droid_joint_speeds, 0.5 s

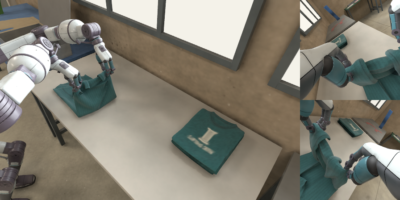R joints 150 21 -95 111 -100 105 -62, 681 40 1021, 0 -1 -100, 84 -55 0, 0, tips 23 56 150, 39 68 154, 6 65 152. L joints 130 46 -77 86 103 -66 -16, 859 156 1023, 4 -6 -100, -56 83 -8, 3, tips 22 -49 151, 29 -75 155, 6 -71 153. Torso joints 273. Base. Camera 904 -862 1709, 16 72 -68, 98 -20 3

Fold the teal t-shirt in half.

[-0.02, 0.00, -0.01, 0.00, -0.01, -0.01, 0.00, 1.00, 0.000, 0.000, 0.000, 0.000, 0.000, 0.000, 0.000, 0.000, 0.000, 0.14, 0.02, -0.25, 0.00, 0.13, 0.13, -0.04, 1.00, 0.000, 0.000, 0.000, 0.000, 0.000, 0.000, 0.000, 0.000, 0.000, 0.008, 0.000, 0.000, 0.000]
